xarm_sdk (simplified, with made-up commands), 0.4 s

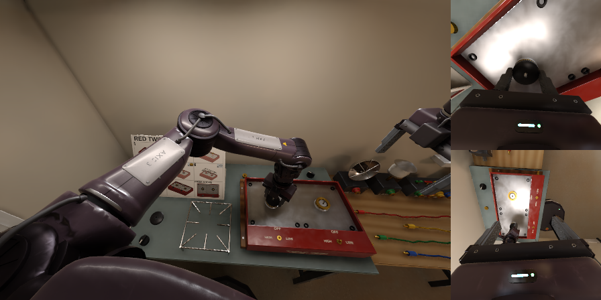R 489 -272 417, 0 0 -100, -90 -44 0, 110. L 498 -46 90, 0 0 -100, -34 -94 0, 55. Base. Camera 133 28 694, 66 26 -70, 36 -93 0
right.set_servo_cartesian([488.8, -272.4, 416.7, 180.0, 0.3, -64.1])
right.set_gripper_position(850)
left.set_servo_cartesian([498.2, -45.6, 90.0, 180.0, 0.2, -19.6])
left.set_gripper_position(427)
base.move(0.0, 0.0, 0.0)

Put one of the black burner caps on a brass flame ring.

right.set_servo_cartesian([488.8, -272.5, 416.5, 180.0, 0.3, -64.1])
left.set_servo_cartesian([497.8, -45.3, 87.2, 180.0, 0.1, -19.6])
left.set_gripper_position(528)
base.move(-0.1, 0.1, 0.0)
